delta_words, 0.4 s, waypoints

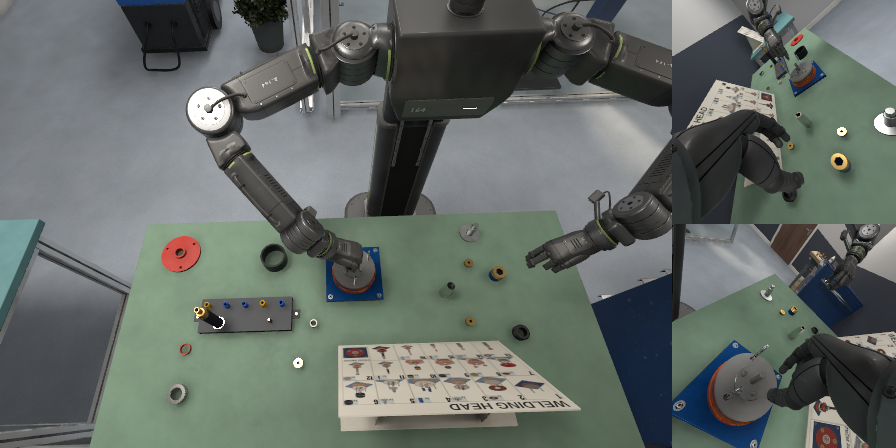R 14 797 311, 1 100 -1, 100 -1 -3, 14, tips 13 21 105, 13 58 106, 5 37 62, -9 34 56, -18 33 50. L 461 735 287, 0 100 0, 96 0 28, 43, tips 13 -12 104, 20 -68 105, 5 -67 105, -9 -34 56, -18 -32 50. Base. Camera 936, -2 89 46, 100 2 0

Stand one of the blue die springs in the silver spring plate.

R left 158 down 27 near 79 tipaway 1 cw 17t500500500i500500500m500500500r500500500l500500500 L left 1 open 1t500500500m500500500r500500500l501500499 B500500500
